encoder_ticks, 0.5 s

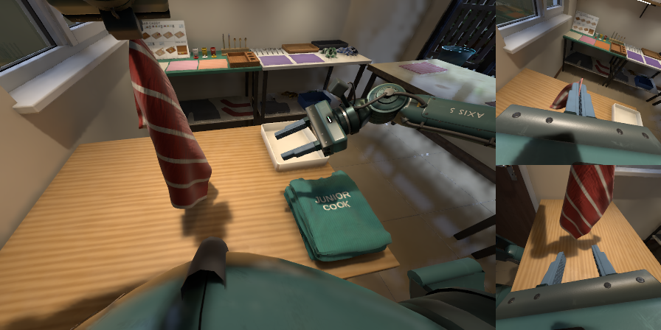R joints 93 74 -96 117 -38 45 -81, 414 -153 1047, 12 87 -47, 97 0 26, 50. L joints 138 29 -101 115 68 -90 -85, 491 104 1271, 89 18 -42, 19 -98 -1, 2. Torso joints 387. Base. Head -10 46. Camera 109 -14 1316, 68 -12 -72, -17 -99 0
3104,2892,950,3375,1614,2557,1121,50,3621,2373,894,3357,2827,1029,1075,2,387,0,0,2048,1935,2572

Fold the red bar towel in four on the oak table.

3104,2892,950,3375,1613,2557,1121,50,3621,2374,894,3358,2827,1030,1074,1,387,0,0,2048,1935,2573
